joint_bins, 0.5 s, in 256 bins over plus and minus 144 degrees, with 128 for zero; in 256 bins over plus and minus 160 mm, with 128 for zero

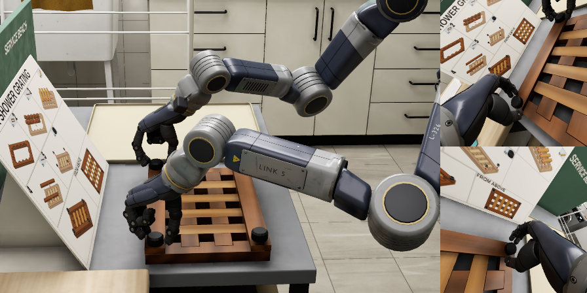R joints 18 40 -48 79 1 -82 50, 600 -150 930, 0 0 -100, 93 -36 0, 36, tips 14 22 124, 24 72 125, 7 72 125, -9 40 64, -21 39 58. L joints 39 52 -68 75 52 -61 -8, 599 153 932, 0 1 -100, -84 55 0, 35, tips 15 -22 124, 24 -72 126, 7 -72 125, -10 -40 61, -22 -39 56. Torso joints 658. Base. Camera 580 1158 1545, -8 -91 -41, -100 8 2

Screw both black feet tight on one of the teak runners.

139 133 125 122 167 139 69 96 128 128 128 128 128 128 128 128 128 128 128 128 128 128 128 116 125 131 130 94 109 186 95 128 128 128 128 128 128 128 128 128 128 129 129 128 127 130 127 128 128 128
